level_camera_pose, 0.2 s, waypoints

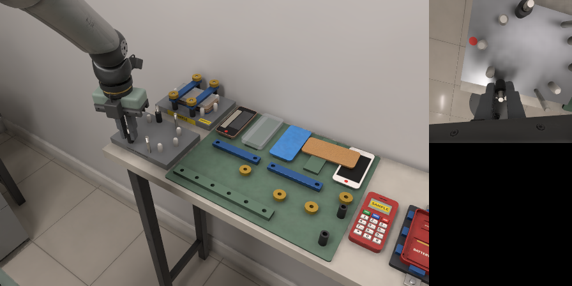R -224 540 659, 0 100 0, 97 0 -25, 14. Base. Camera 1439, -2 66 75, 100 4 0
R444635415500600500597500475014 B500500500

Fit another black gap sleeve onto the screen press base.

R444636415500600500597500475008
